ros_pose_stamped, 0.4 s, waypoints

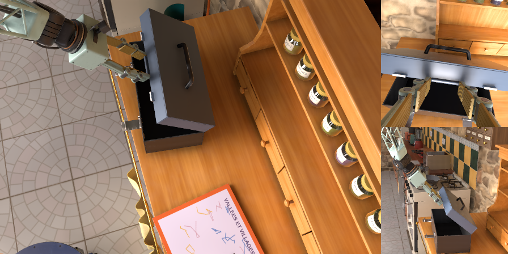R 514 -662 278, -8 -66 -75, -99 12 0, 70. Camera -148 -578 1358, 35 -15 -92, -30 -95 4
pose: {position: {x: 0.5142, y: -0.6622, z: 0.2777}, orientation: {x: 0.620, y: -0.701, z: 0.232, w: 0.266}}
gripper: {position: 0.0695}

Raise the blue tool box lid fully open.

pose: {position: {x: 0.5039, y: -0.7439, z: 0.3356}, orientation: {x: 0.621, y: -0.703, z: 0.227, w: 0.261}}
gripper: {position: 0.0603}
